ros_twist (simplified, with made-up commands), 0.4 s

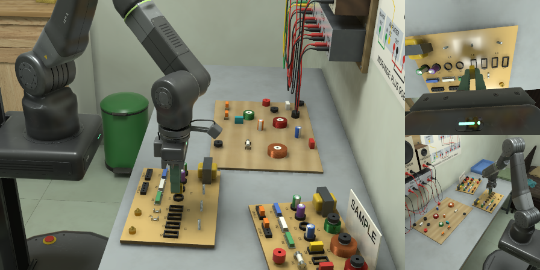R 441 -306 78, 0 1 -100, -1 -100 -1, 11. Base. Camera 565 -1333 735, -6 89 -46, 100 7 1

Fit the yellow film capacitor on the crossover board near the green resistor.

twist: {linear: {x: -0.001, y: -0.010, z: -0.072}, angular: {x: 0.00, y: 0.00, z: 0.00}}
gripper: {position: 0.008}
cmd_vel: {linear: {x: 0.000, y: 0.000}, angular: {z: 0.000}}
